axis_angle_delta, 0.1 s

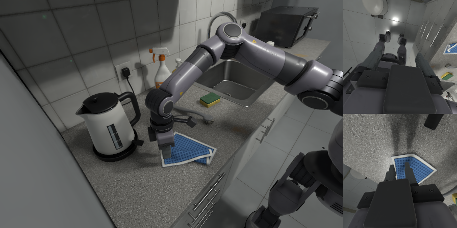R 404 -536 61, 0 0 -100, -52 -85 0, 28. L 335 -65 268, 0 0 -100, 0 -100 0, 94. Camera 614 -258 517, -51 -57 -64, -72 69 -5

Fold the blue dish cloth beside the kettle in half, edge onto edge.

right position: 0.2 -0.1 -1.3; rotation: 0.00 0.00 -1.00 1.5
left position: 0.0 0.0 0.0
